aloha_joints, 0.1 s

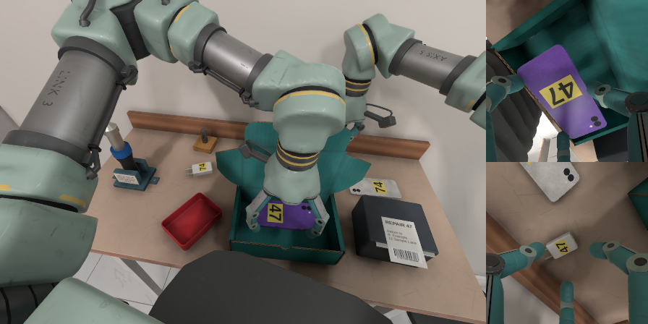R joints 99 8 -95 65 -116 110 76, 584 -21 920, 0 0 -100, -58 81 0, 60, tips 0 -38 147, 33 19 147, -33 19 147. L joints 112 20 -101 126 -102 90 90, 347 43 924, 0 0 -100, 97 26 0, 88, tips 0 35 148, 50 -35 146, -49 -35 146. Torso joints 275. Base. Camera 101 29 1310, 64 25 -73, 36 -93 0
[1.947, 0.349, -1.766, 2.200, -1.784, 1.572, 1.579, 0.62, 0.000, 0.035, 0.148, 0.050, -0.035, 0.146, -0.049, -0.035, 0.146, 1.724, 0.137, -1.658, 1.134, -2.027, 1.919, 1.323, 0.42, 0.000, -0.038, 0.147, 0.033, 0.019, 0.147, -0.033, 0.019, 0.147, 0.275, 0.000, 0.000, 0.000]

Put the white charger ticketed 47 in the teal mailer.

[1.875, 0.337, -1.821, 2.212, -1.871, 1.530, 1.627, 0.52, 0.000, 0.023, 0.145, 0.049, -0.029, 0.147, -0.049, -0.029, 0.147, 1.667, 0.125, -1.659, 1.123, -2.051, 1.865, 1.360, 0.42, 0.000, -0.037, 0.147, 0.033, 0.019, 0.147, -0.033, 0.019, 0.147, 0.275, 0.000, 0.000, 0.000]
